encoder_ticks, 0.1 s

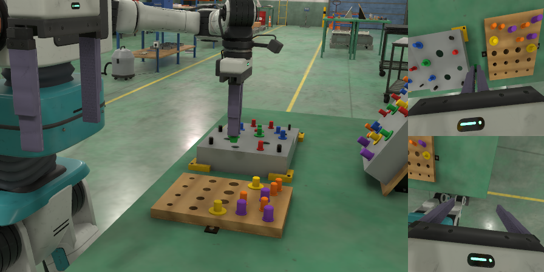R joints 119 78 -89 132 115 -107 58, 289 -309 244, 0 0 -100, 0 -100 0, 128. L joints 82 46 -77 114 -93 98 -113, 412 186 120, 0 -1 -100, 0 -100 1, 7. Torso joints 389. Base. Camera 618 -824 413, -25 92 -29, 96 27 3
3405,2936,1038,3549,3360,826,2708,128,2977,2576,1171,3347,995,3165,760,7,389,0,0,2048

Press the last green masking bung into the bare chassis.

3404,2935,1037,3549,3359,825,2708,128,2966,2656,1180,3367,999,3163,701,0,389,0,0,2048
